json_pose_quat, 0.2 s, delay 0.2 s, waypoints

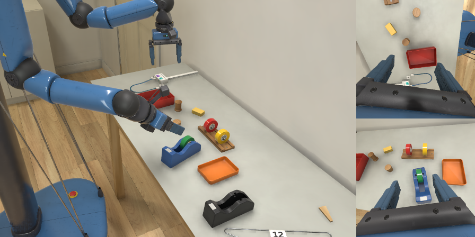R 502 -288 952, 66 36 -66, 48 -88 0, 76. L 552 41 1034, 3 -3 -100, -100 7 -3, 94. Base. Camera 296 -1163 1578, 21 80 -56, 97 -24 2
{"right": {"position": [0.502, -0.288, 0.952], "rotation": [0.101, -0.882, -0.224, -0.403], "gripper": 0.076}, "left": {"position": [0.552, 0.041, 1.034], "rotation": [0.001, 0.683, -0.730, 0.023], "gripper": 0.094}, "base": [0.000, 0.000, 0.000]}

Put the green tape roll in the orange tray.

{"right": {"position": [0.506, -0.286, 0.948], "rotation": [0.102, -0.881, -0.225, -0.403], "gripper": 0.042}}
